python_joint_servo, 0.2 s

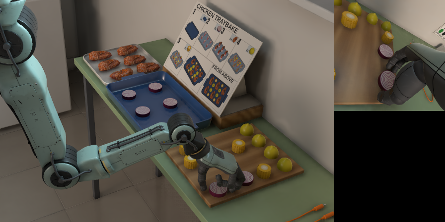R joints 8 5 108 -3 -76 5, 603 -63 885, 0 0 -100, 97 -22 0, 65, tips 19 14 149, 31 98 150, 8 98 150, -13 49 80. Torso joints 705. Base. Camera 110 -1057 1900, 26 79 -56, 96 -29 2
arm.servo_j([0.135, 0.089, 1.879, -0.056, -1.326, 0.085])
arm.gripper.move(0.065)
arm.move_thumb(0.019, 0.014, 0.149)
arm.move_index(0.031, 0.098, 0.150)
arm.move_middle(0.008, 0.098, 0.150)
arm.move_ring(-0.013, 0.049, 0.080)
torso.move(0.705)
base.move(0.000, 0.000, 0.000)

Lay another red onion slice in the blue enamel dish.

arm.gripper.move(0.054)
arm.move_thumb(0.019, 0.020, 0.148)
arm.move_index(0.031, 0.091, 0.150)
arm.move_middle(0.008, 0.091, 0.150)
arm.move_ring(-0.013, 0.049, 0.079)
